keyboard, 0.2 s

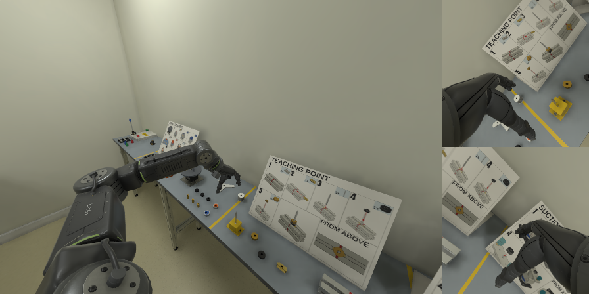R 478 374 112, 0 100 0, 68 0 73, 81, tips 13 -11 103, 20 89 104, 5 90 105, -8 33 56, -18 33 50. L 31 398 482, 0 100 0, -87 0 -50, 81, tips 13 11 103, 20 -89 104, 5 -90 105, -8 -34 56, -18 -33 50. Base. Head 43 24. Camera 590, 0 41 91, 100 0 0

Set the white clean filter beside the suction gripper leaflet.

B 0 30 0.1
